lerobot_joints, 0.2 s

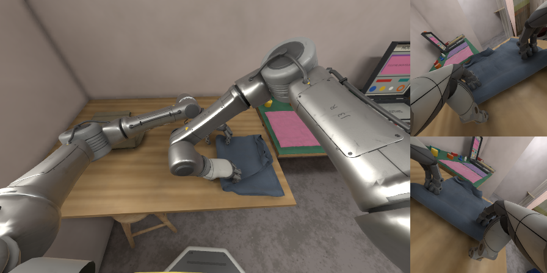R joints 99 13 -110 102 -90 95 8, 429 -45 807, 12 -9 -99, 15 -98 11, 65, tips 12 11 134, 24 91 135, 7 92 135, -11 91 132. L joints 57 34 -59 96 87 -56 -22, 602 -32 806, -10 -12 -99, -8 99 -12, 64, tips 12 -11 134, 25 -91 136, 7 -91 135, -11 -92 131. Torso joints 659. Base. Head 3 48. Camera 135 5 1356, 67 3 -74, 5 -100 0
{"right_j1.pos": 99.1, "right_j2.pos": 13.3, "right_j3.pos": -109.8, "right_j4.pos": 101.5, "right_j5.pos": -89.9, "right_j6.pos": 95.4, "right_j7.pos": 8.4, "right_grip.pos": 62, "right_thumb_x.pos": 12.1, "right_thumb_y.pos": 10.7, "right_thumb_z.pos": 133.7, "right_index_x.pos": 24.5, "right_index_y.pos": 91.4, "right_index_z.pos": 135.0, "right_middle_x.pos": 6.8, "right_middle_y.pos": 91.9, "right_middle_z.pos": 134.9, "right_ring_x.pos": -11.5, "right_ring_y.pos": 91.2, "right_ring_z.pos": 131.6, "left_j1.pos": 57.2, "left_j2.pos": 33.7, "left_j3.pos": -58.7, "left_j4.pos": 96.5, "left_j5.pos": 87.2, "left_j6.pos": -56.3, "left_j7.pos": -22.4, "left_grip.pos": 62, "left_thumb_x.pos": 12.1, "left_thumb_y.pos": -10.8, "left_thumb_z.pos": 133.9, "left_index_x.pos": 24.9, "left_index_y.pos": -90.8, "left_index_z.pos": 135.6, "left_middle_x.pos": 6.6, "left_middle_y.pos": -91.3, "left_middle_z.pos": 135.2, "left_ring_x.pos": -11.1, "left_ring_y.pos": -91.8, "left_ring_z.pos": 131.0, "t1.pos": 659.1, "forward.pos": 0.0, "left.pos": 0.0, "turn_left.pos": 0.0, "pan.pos": 2.8, "tilt.pos": 47.5}

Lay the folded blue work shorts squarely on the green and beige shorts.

{"right_j1.pos": 98.4, "right_j2.pos": 12.9, "right_j3.pos": -110.3, "right_j4.pos": 100.9, "right_j5.pos": -90.5, "right_j6.pos": 95.0, "right_j7.pos": 8.5, "right_grip.pos": 63, "right_thumb_x.pos": 11.7, "right_thumb_y.pos": 10.5, "right_thumb_z.pos": 133.7, "right_index_x.pos": 24.5, "right_index_y.pos": 91.6, "right_index_z.pos": 135.0, "right_middle_x.pos": 6.8, "right_middle_y.pos": 91.2, "right_middle_z.pos": 134.9, "right_ring_x.pos": -11.5, "right_ring_y.pos": 91.4, "right_ring_z.pos": 131.6, "left_j1.pos": 56.8, "left_j2.pos": 33.4, "left_j3.pos": -58.9, "left_j4.pos": 96.0, "left_j5.pos": 86.8, "left_j6.pos": -55.9, "left_j7.pos": -22.9, "left_grip.pos": 62, "left_thumb_x.pos": 12.5, "left_thumb_y.pos": -10.5, "left_thumb_z.pos": 134.0, "left_index_x.pos": 24.9, "left_index_y.pos": -91.2, "left_index_z.pos": 136.1, "left_middle_x.pos": 6.6, "left_middle_y.pos": -91.1, "left_middle_z.pos": 135.1, "left_ring_x.pos": -11.2, "left_ring_y.pos": -92.2, "left_ring_z.pos": 131.1, "t1.pos": 659.1, "forward.pos": 0.1, "left.pos": -0.1, "turn_left.pos": 0.0, "pan.pos": 2.9, "tilt.pos": 47.5}
